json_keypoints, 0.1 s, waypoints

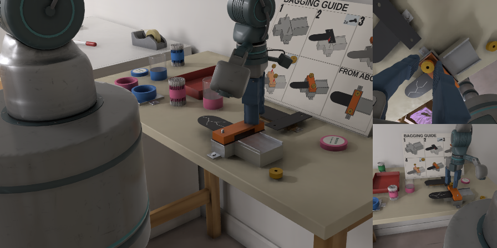R 461 -95 65, 0 0 -100, -91 -41 0, 35. Camera -360 -749 514, 63 67 -40, 71 -70 -6
{"arm": {"points": [460.8, -94.6, 184.6, 486.3, -83.8, 64.6, 436.0, -106.4, 64.6]}}

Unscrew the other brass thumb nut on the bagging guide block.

{"arm": {"points": [461.0, -80.4, 184.6, 485.2, -95.3, 64.7, 437.1, -66.5, 64.5]}}
